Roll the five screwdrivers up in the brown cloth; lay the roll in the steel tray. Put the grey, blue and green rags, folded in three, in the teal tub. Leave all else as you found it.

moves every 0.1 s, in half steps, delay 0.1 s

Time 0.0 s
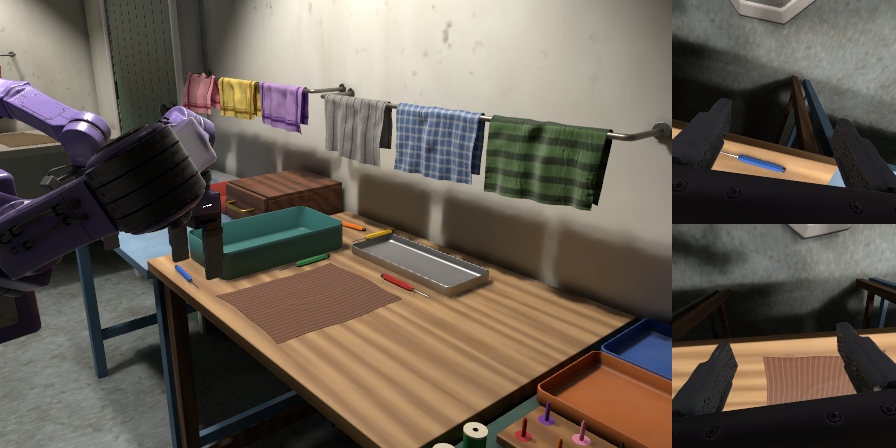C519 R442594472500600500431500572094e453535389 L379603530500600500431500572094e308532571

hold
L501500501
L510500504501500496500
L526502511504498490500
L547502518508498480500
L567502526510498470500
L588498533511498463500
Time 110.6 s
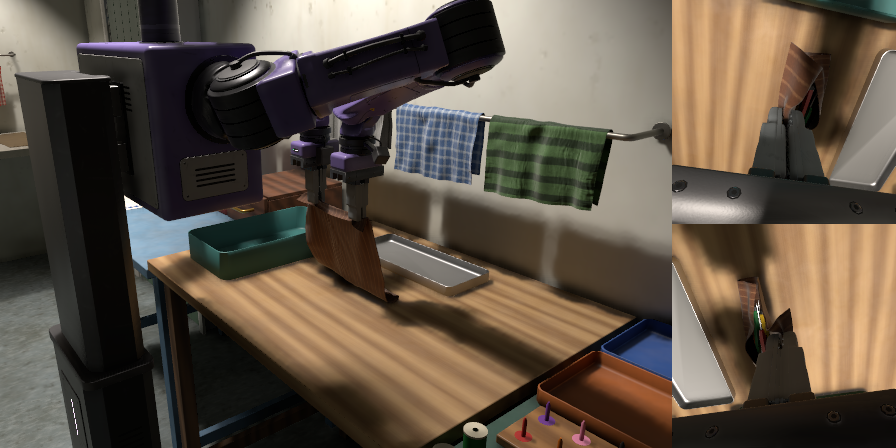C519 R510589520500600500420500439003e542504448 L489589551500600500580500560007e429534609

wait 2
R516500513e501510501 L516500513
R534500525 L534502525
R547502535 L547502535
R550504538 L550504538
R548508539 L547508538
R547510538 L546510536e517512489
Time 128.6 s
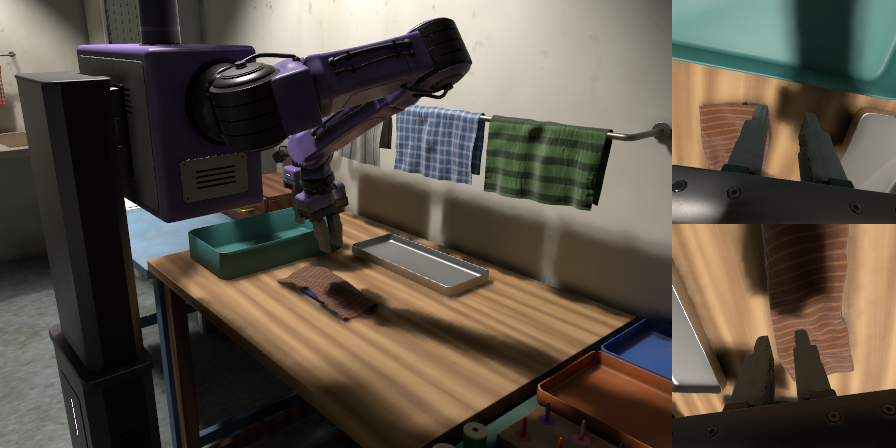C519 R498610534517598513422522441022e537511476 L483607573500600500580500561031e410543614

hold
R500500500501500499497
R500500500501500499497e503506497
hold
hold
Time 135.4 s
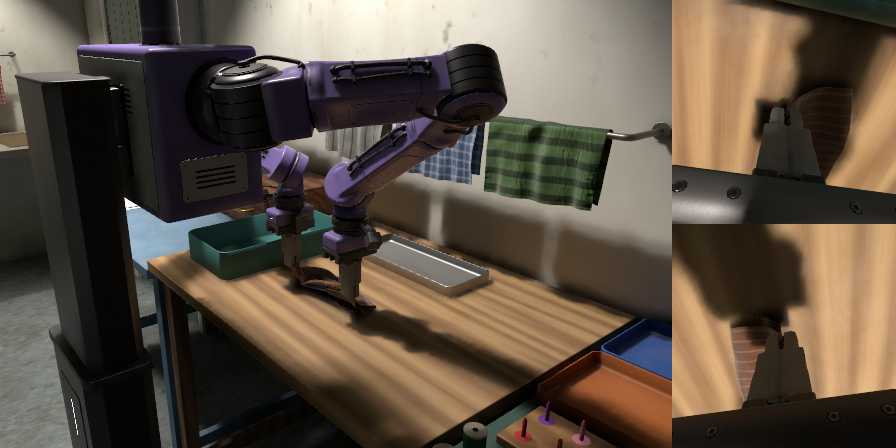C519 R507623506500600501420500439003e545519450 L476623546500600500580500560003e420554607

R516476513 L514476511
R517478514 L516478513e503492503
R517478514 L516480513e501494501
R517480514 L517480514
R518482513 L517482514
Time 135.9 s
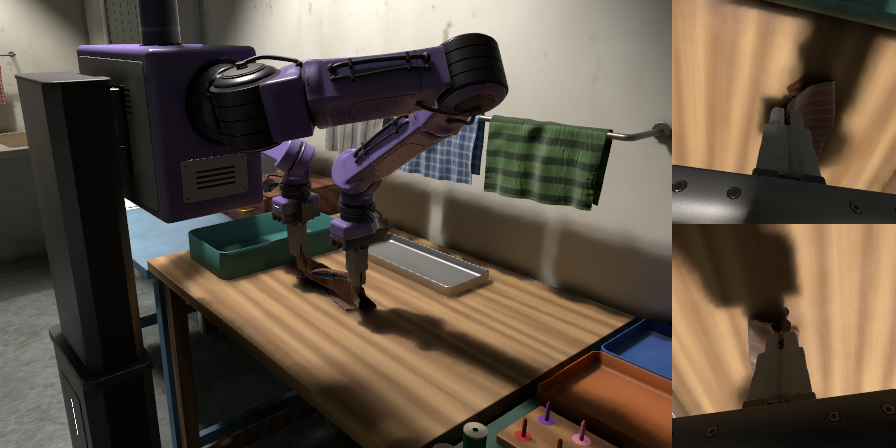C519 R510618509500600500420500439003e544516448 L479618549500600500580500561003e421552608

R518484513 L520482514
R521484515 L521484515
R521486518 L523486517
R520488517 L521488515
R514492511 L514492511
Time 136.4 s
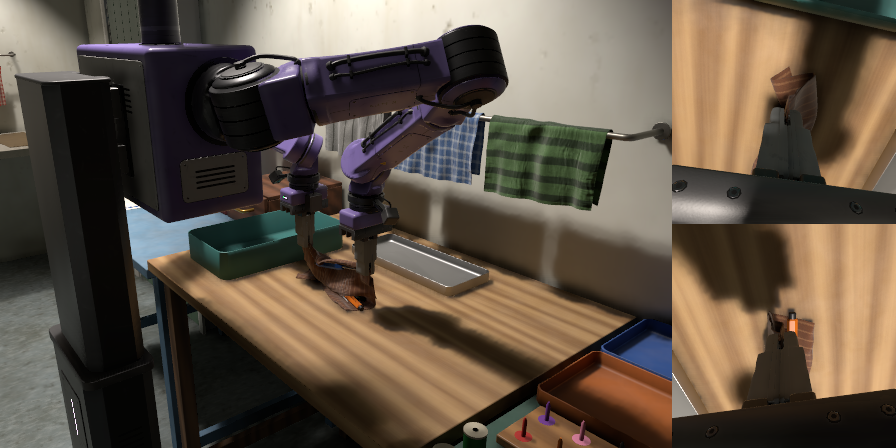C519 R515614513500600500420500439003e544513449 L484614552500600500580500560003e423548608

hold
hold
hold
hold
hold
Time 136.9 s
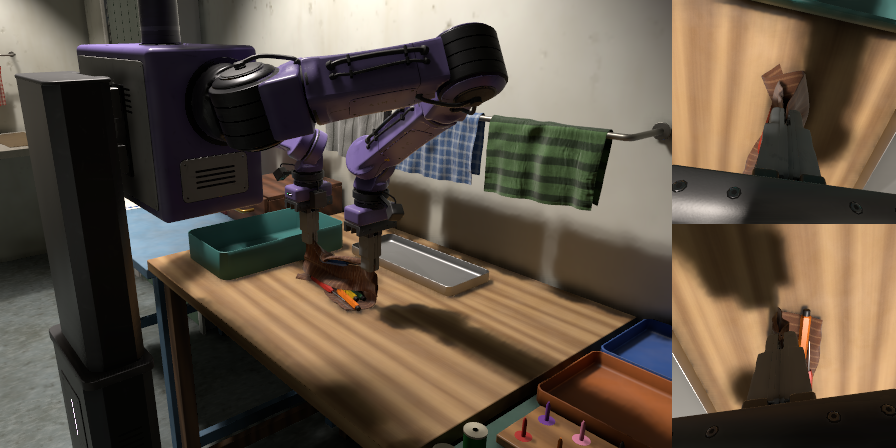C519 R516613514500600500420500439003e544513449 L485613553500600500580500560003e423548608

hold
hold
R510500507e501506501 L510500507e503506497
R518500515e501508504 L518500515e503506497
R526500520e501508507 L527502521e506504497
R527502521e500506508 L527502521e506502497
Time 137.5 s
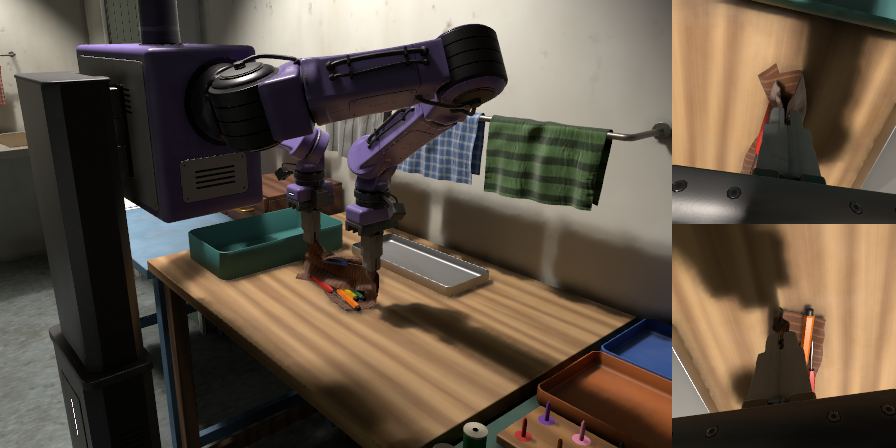C519 R518613515500600500420500439003e544513449 L487613555500600500580500561003e423549608

R526502520e500506508 L527502521
R524504518 L526502520
R524504518501500499500 L524504518501500499500
R524506518503500497500 L524506518503500497500
R521510518503500494500 L524510518504500496500
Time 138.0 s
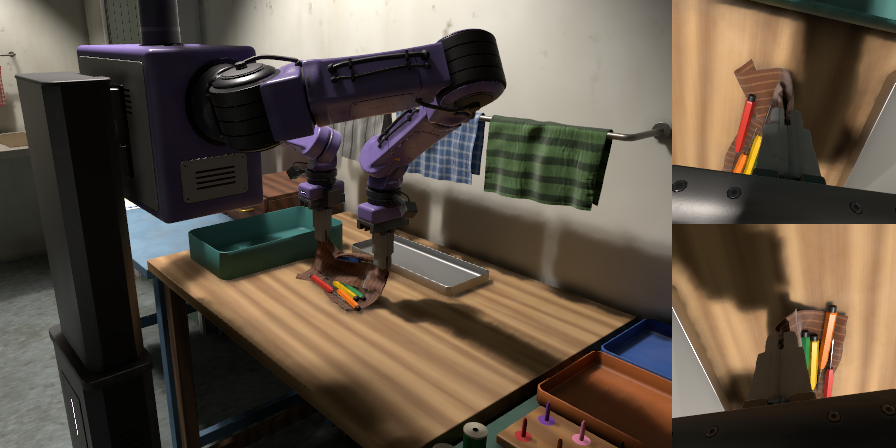C519 R524614519500600500420500440003e544515451 L493614559500600500580500560003e425549607

R521516518504500493500 L523514520503500494500
R520520517 L521518518504500493500
R521522515504500496500 L520520517504500493500
R521522515506500494500 L521522515506500494500e503516491
R520522514506500494500 L521524515504500496500
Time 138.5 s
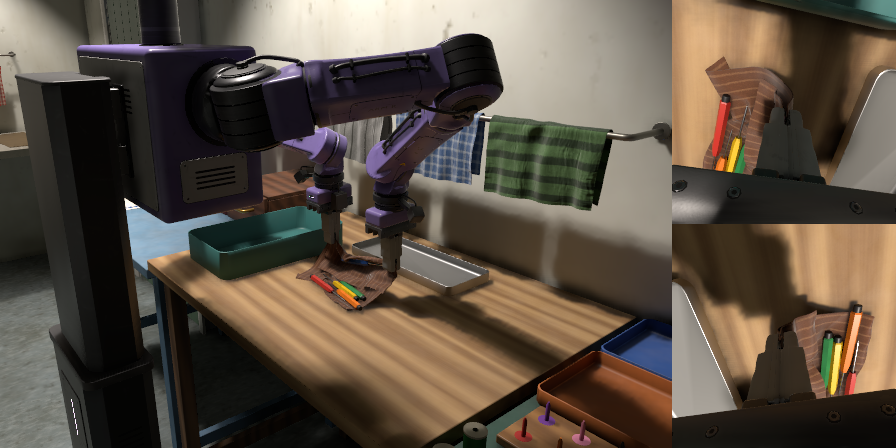C519 R529618523504600503421505439003e544517454 L498618564504600504580494560003e426551606

R517524514e501520507 L520524514
R517524514 L517524514
R516524513499500501500 L516524515500500500500
R516524513496500504500 L516526513497500503500
R514526511496500507500 L514528511496500504500
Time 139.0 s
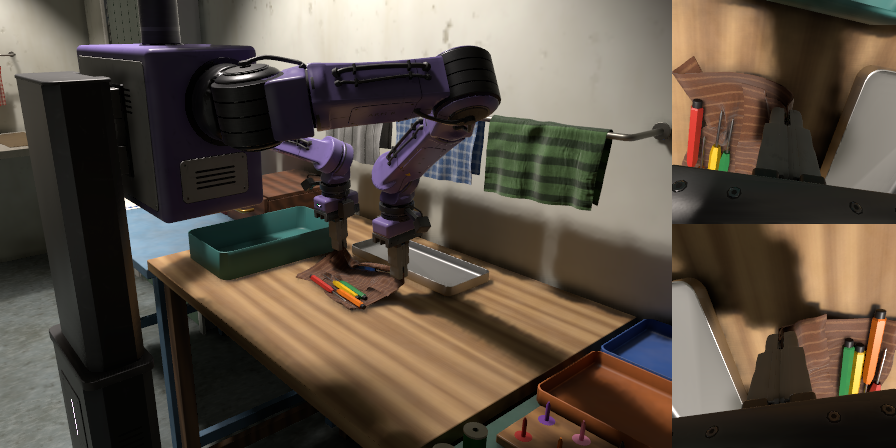C519 R533623526506600505421507439003e544520456 L502623567505600505579493560003e427553604

R514526511496500507500 L514528511494500506500
R514528511497500506500 L514528511494500506500
R513526510496500504500 L513528510494500506500e513516484
R509518506 L509518506e507516487
R503508503499500501500 Le503508494
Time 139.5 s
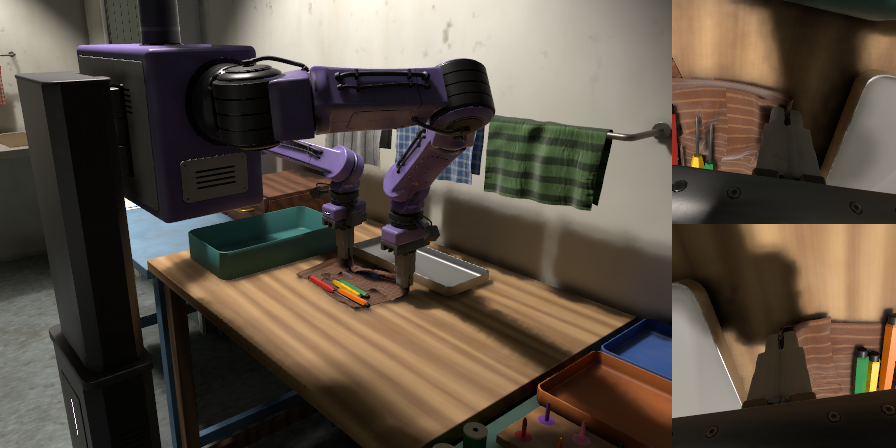C519 R536630529500600501421501439003e544525461 L506630569500600500580499560003e430556601

R500502500 L500502500
hold
hold
hold
hold
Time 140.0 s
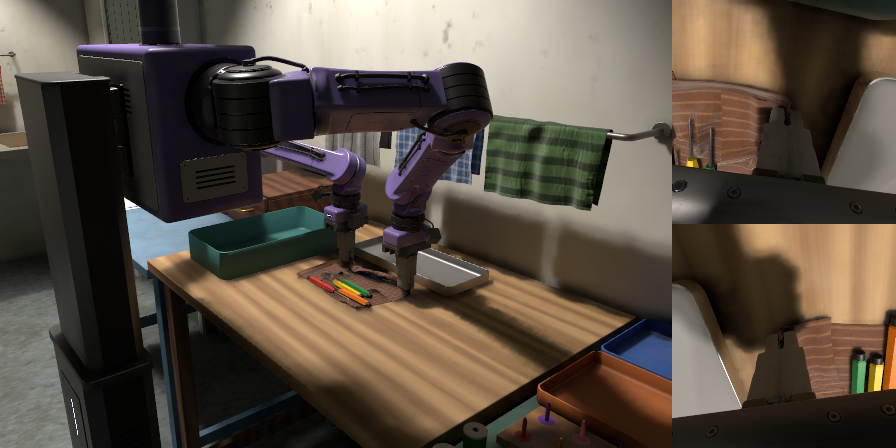C519 R536630529500600500420500439003e544526461 L506630569501600500580499560003e430556601

hold
R511500486 L511500486
R524502473 L524500473
R534504463e508502463 L534502463
R534504460e507502462 L535502459
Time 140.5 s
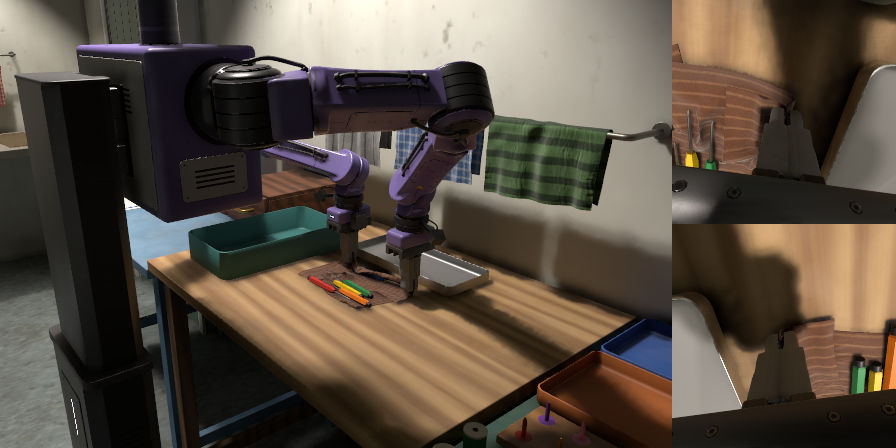C519 R539630526500600500420500439003e544525459 L508630567500600500580500561003e433556600

R534502460e507502462 L534504460
R532500462e505498463 L532502462
R532502462e504500465 L531502463
R532502462e504500465 L532502462
R534504460e501500465 L532502462
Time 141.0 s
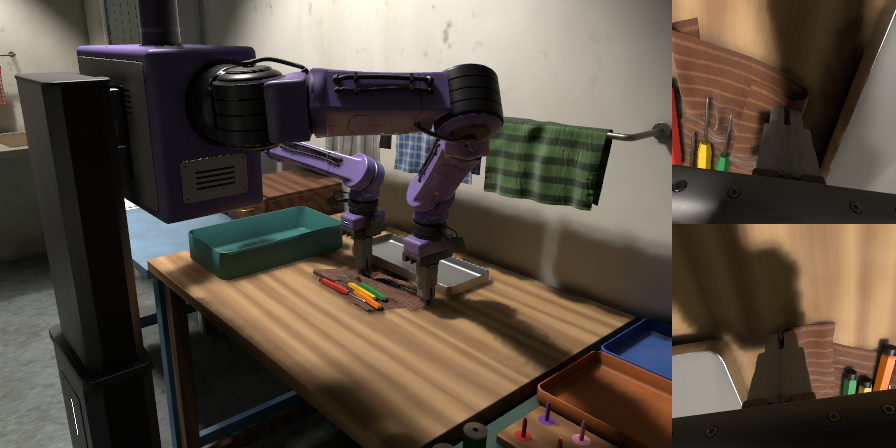C519 R547631517500600500420500439003e545526449 L517631557500600500580500561003e442558591

R534502460e501502465 L532502459
R532502459e500502463 L531502460499500499500
R531500460e500500463 L531502460497500497500
R531502460e500500466 L531502460494500494500
R531502460e498500467 L532500459494500494500
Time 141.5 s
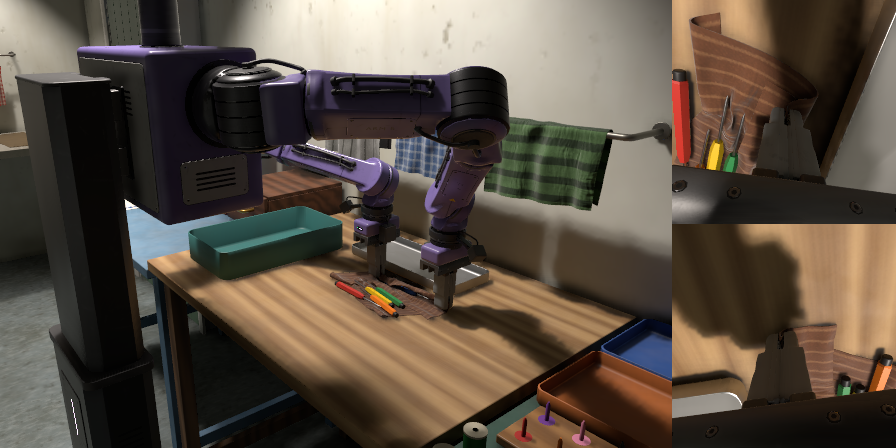C519 R554632508500600500421500439003e545526442 L523632549501600499580500560003e448558585

R531502460 L531500457494500494500
R532502459 L531500460494500494500
R532502459 L531502460494500494500
R529502459 L531502460494500494500e515504462
R531500460e494504469 L531502457493500496500e515506459
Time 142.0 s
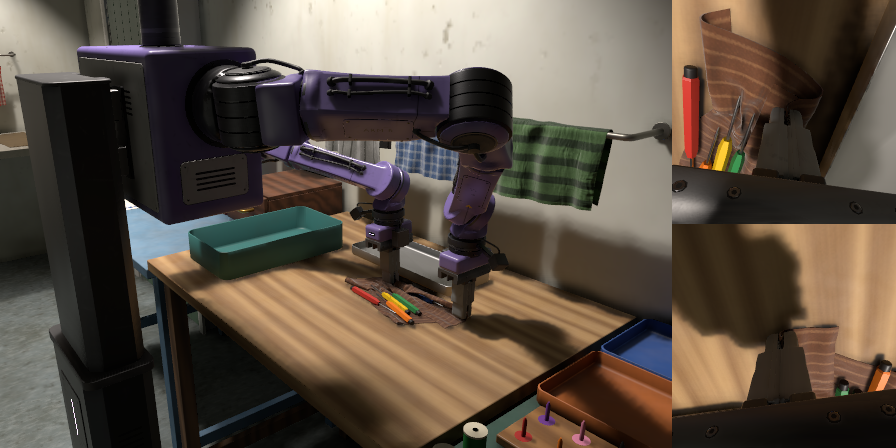C519 R561632499500600501420500439003e544526435 L530632540505600495580499560003e453559578

R531500460e494506469 L531500457494500494500e517504460
R532502459e494508469 L531500460494500494500e518500462
R529500462 L529500462494500494500e517498463
R520500474 L520500474
R510500487
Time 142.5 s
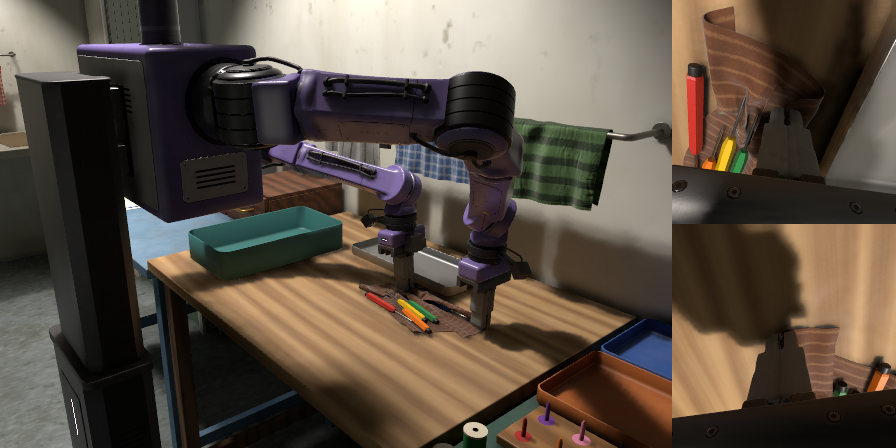C519 R567632490500600500420500439003e542527428 L537632530508599490580500561003e457559568

hold
hold
hold
hold
R499498499500500500510 L499498499500500500510
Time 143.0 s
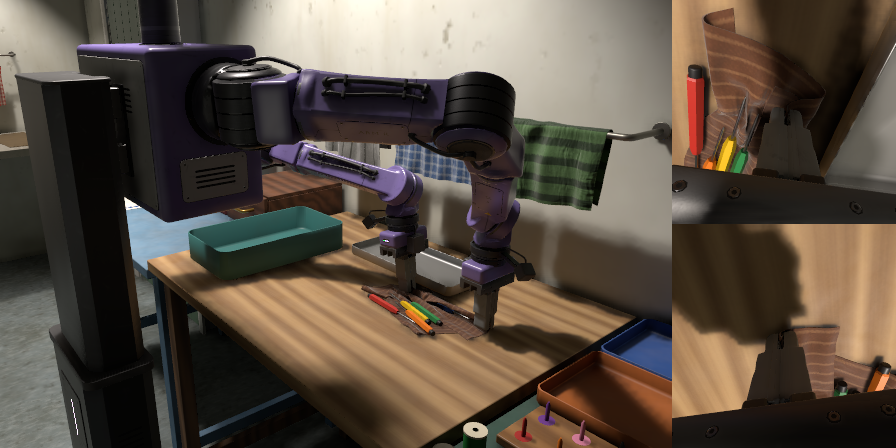C519 R568632489500600500420500439003e542527427 L538632530509599489580499561003e457559567

R496498499500500500516 L497498497500500500516
R494496497 L494496497
R494492497500500500504 L494492497500500500505
R496484496 L496484496
R493476496500500500503 L494476494500500500503
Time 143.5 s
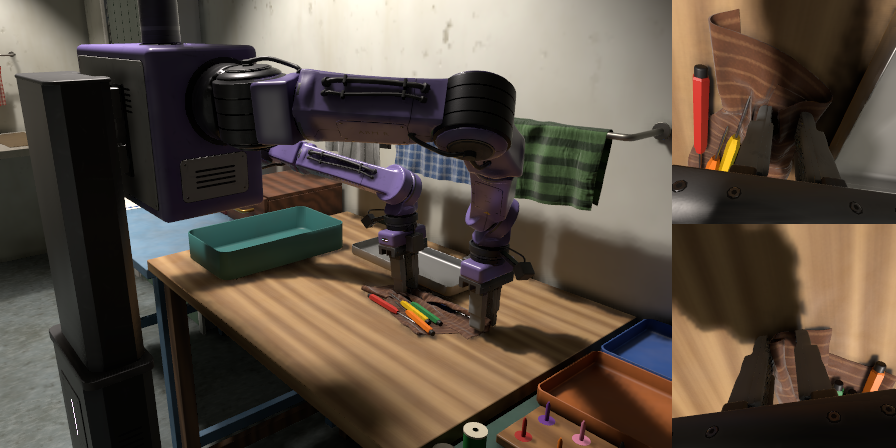C519 R567631489500600500420500439023e542526426 L537631529509599490580499561024e457559568

R491472494 L493472493
R487470493 L489470492501500501500
R479470490 L482470485e499496513
R469470489500500500504 L476472476503500503503e499496510
R456472485 L467474468503500503500e496500510
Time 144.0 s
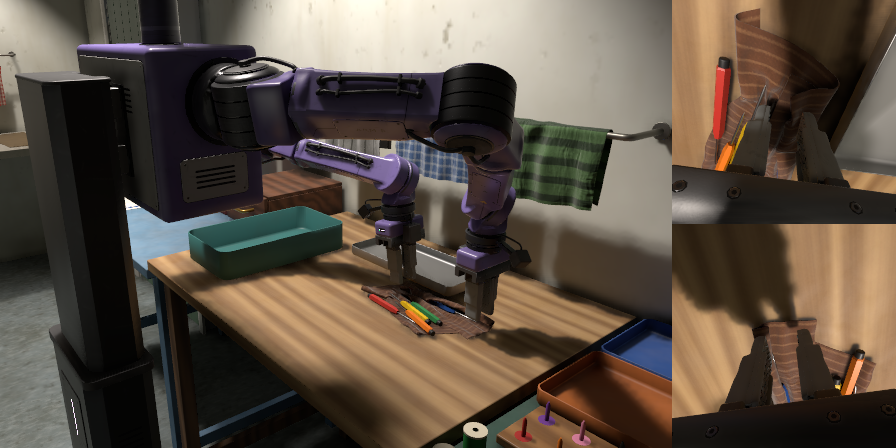C519 R564625487500600500420500439030e540524422 L534625527508599490580499561030e457557571

R452474486 L464474465503500503500
R463484489 L473482473503500503500
hold
hold
hold
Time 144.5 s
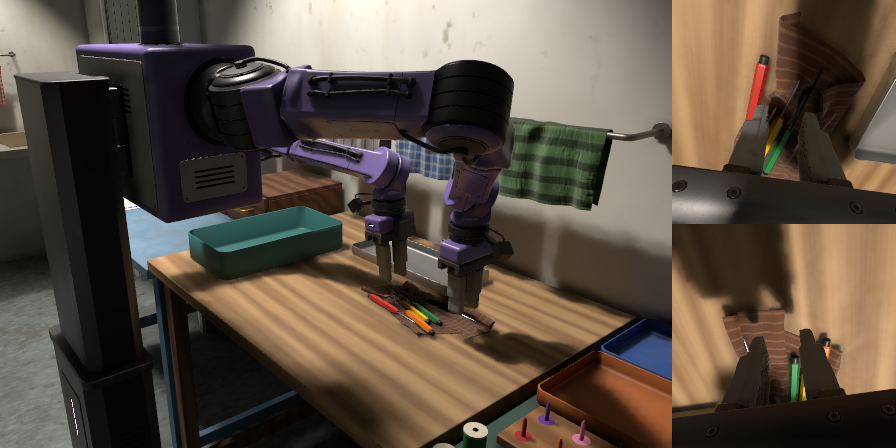C519 R557621485500600501420501439030e538522415 L529621521507599492579499561030e456556573

hold
hold
R509518503500500500497
R518536507
R524548510
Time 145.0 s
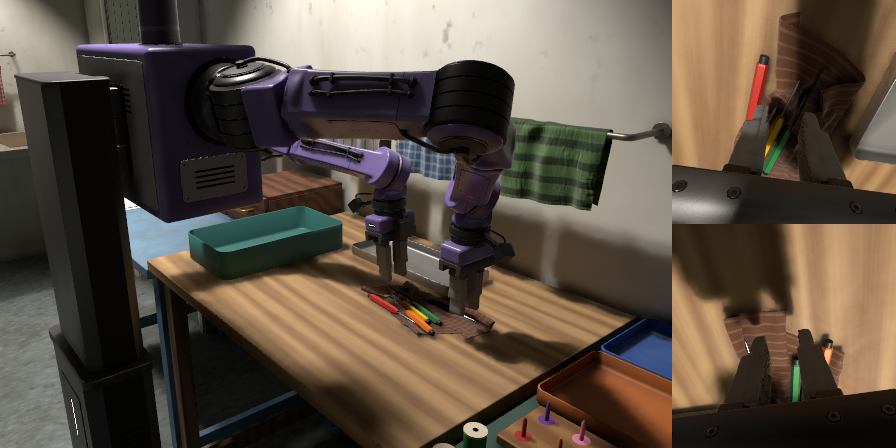C519 R558624485500600500420500439027e539523418 L529621521507599492580499561030e457556572

R520544508
R513536504
R504528501
R500524500
R500520500e501510507
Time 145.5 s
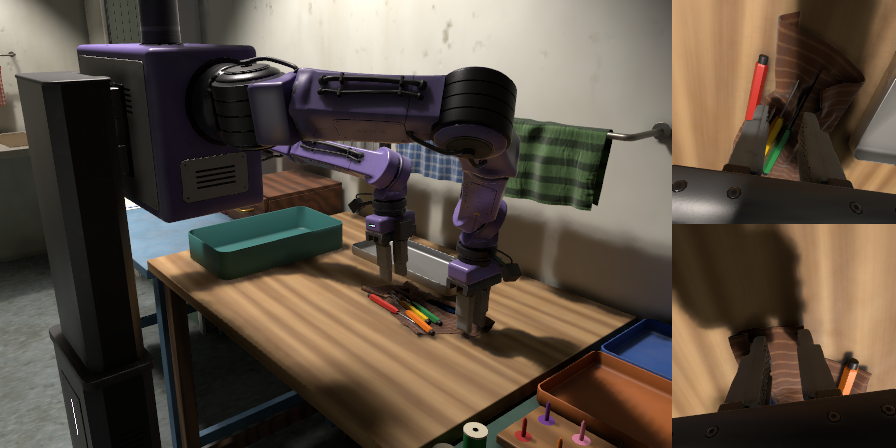C519 R561632486500600500420500439027e541525423 L529621521506599492580499561030e457556573

R500516500e501510504
R500512500e500512503
hold
hold
hold
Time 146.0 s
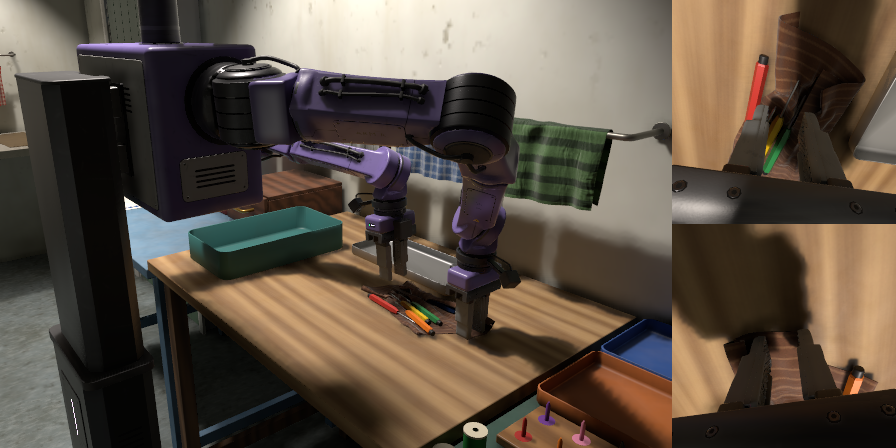C519 R561634486500600501420500439028e541527424 L529621521507599492580499561030e457556572

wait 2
R500502500499500501495
R501502501
R503504503500500500495
R503504503500500500495
R504502501500500500495
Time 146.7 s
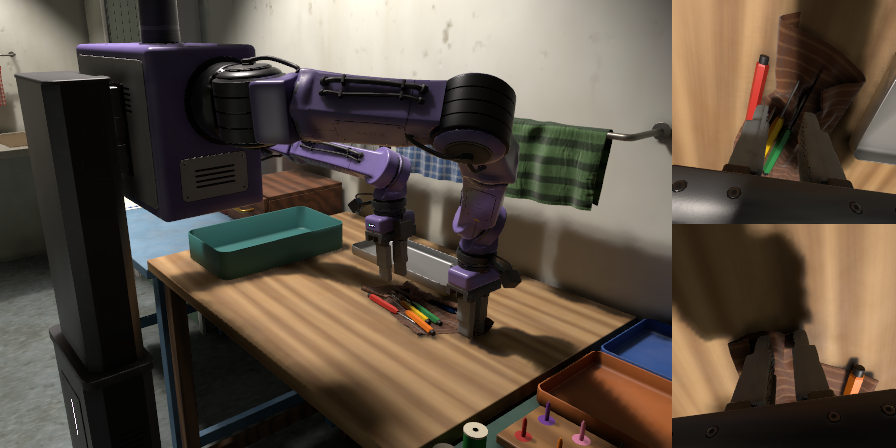C519 R562634487500600500420500439020e541527424 L529621521506599492580499561030e456556572

R504502501499500501495
R506504503499500501495
R504504504500500500496
R504504501
R504504501500500500497
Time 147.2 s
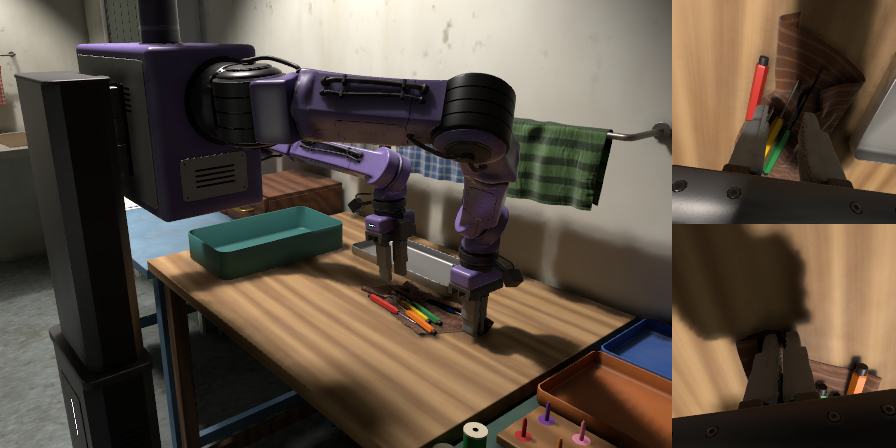C519 R563634488500600500420500439007e542527425 L529621521507599492580499561030e456556572

R504504501
R506504503
hold
R501504501500500500497
hold
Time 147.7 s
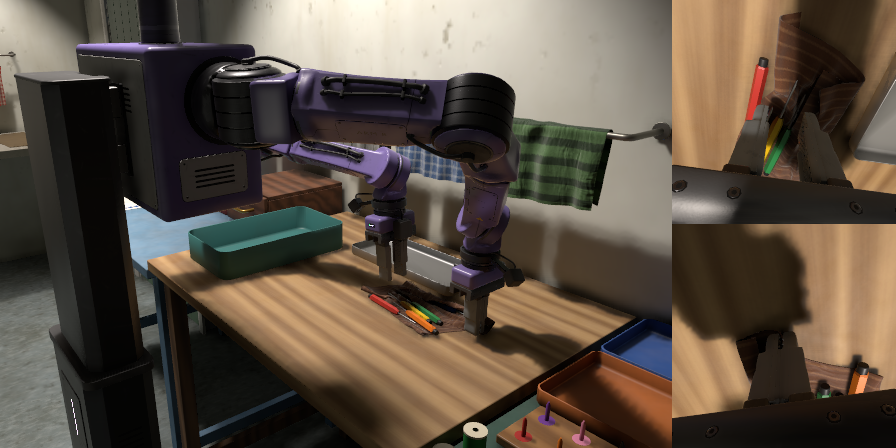C519 R564634488500600500421500439003e542527426 L529621521507599492580499561030e456556572

hold
R499490499500500500505
R499478499
R499466501
R497460503
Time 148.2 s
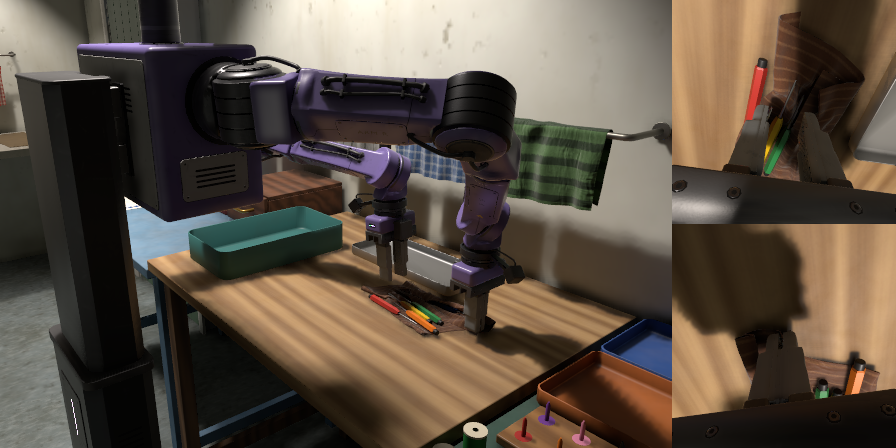C519 R564632488500600501421500439002e542526425 L529621521506599492580500561030e456556572

R497458503
R497456503
R499454504
R497454506
R499452507
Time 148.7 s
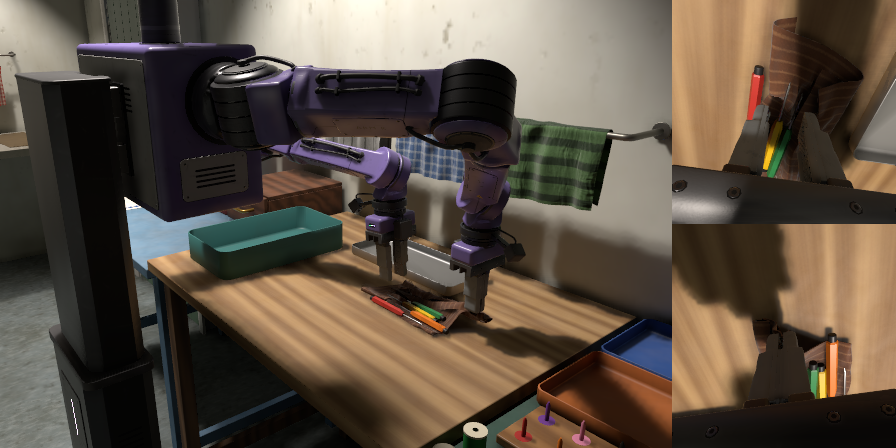C519 R563622489500600501421501439002e540523422 L529621521506599492580500561030e456556572

R497450509e494488489
R499448510e494488489
R497446511e494488489
R497444511e496484493
R497448511e497486497
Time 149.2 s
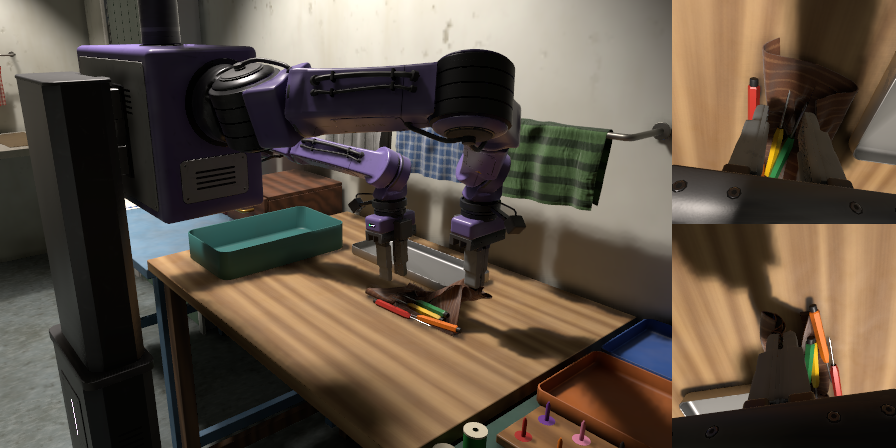C519 R563611491500600501420501439002e539519419 L529621521506599492580500561030e457556573

R499464507
R499482504
hold
hold
hold
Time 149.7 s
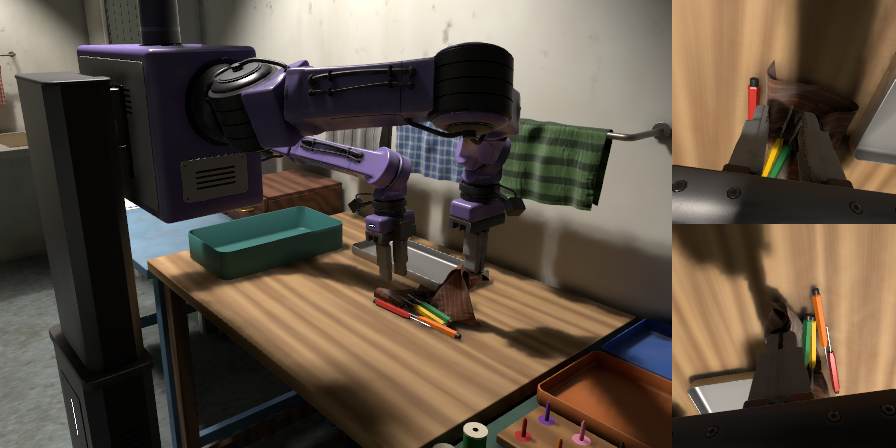C519 R562605492500600501421500439002e538517418 L529621521506599492580500561030e457556573

hold
R497488506 L480482514496500496506
R493476510 L461466529490500493513
R490466516 L447456540487500490500e444500588
R486466517 L442458544487500490506e436504582
R486466517 L442462544487500490500
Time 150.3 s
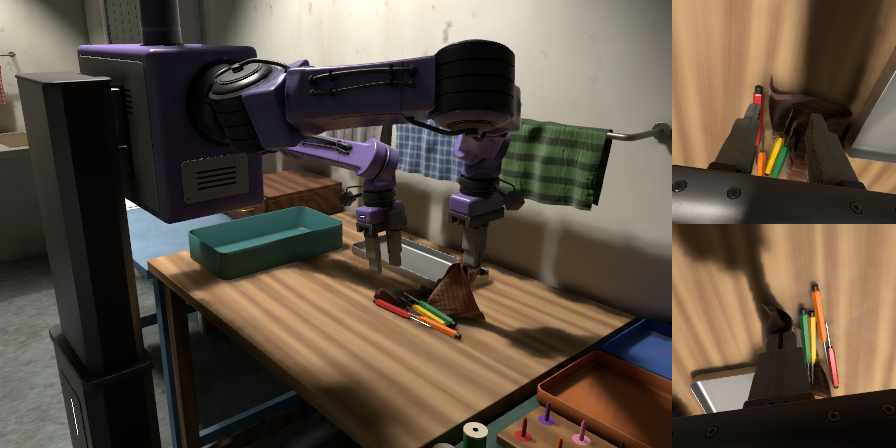C519 R562602493500600501420500439002e538516418 L524616525510599488580499561043e451555582

R487468516 L442466544486500492504
R489468514 L441470543486500492500e421502568
R487468516 L441472546484500490503e414504561
R485468516 L438476549484500490500e407506557
R486468517 L437478550484500490504e401502552
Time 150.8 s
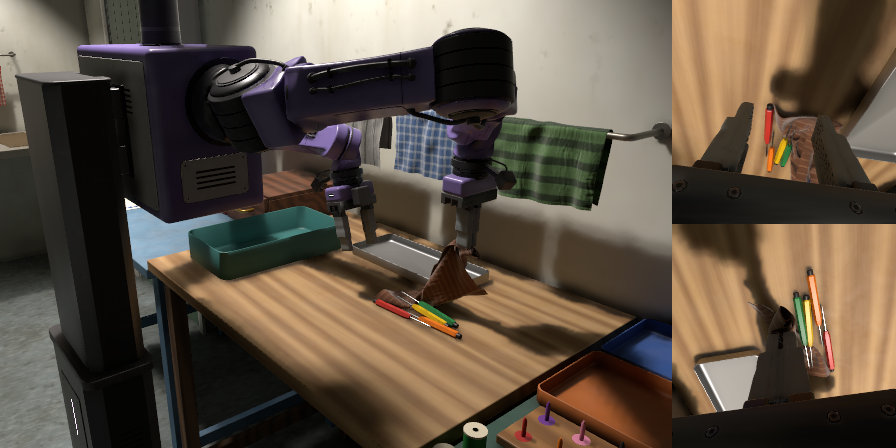C519 R559594497500600501421500439002e538513420 L511609535518596478579499561056e434556599

R486470517 L435484549486500489500e397502545
R486470517 L441486546486500489500e398498538
R485470516 L459492533
R482470516 L479496516
R482472516
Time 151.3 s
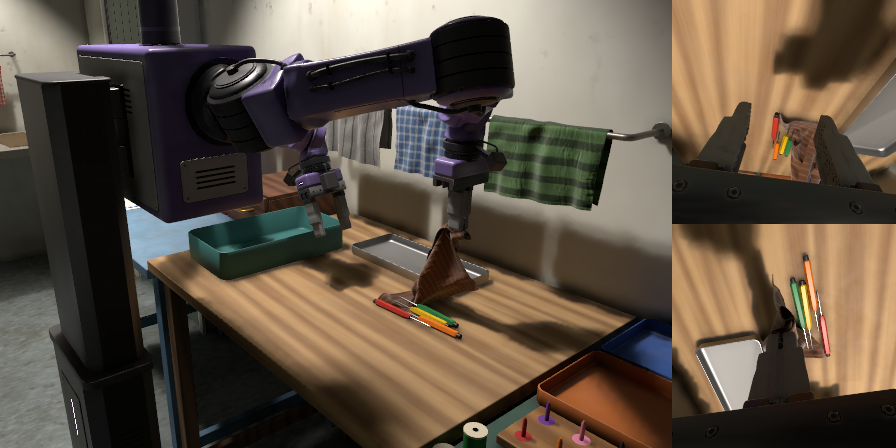C519 R555587501500600501421500439002e539510421 L498605546526591468579499561060e413556608

R485472516499500501500
R483472517
R483472517
R486480511
hold
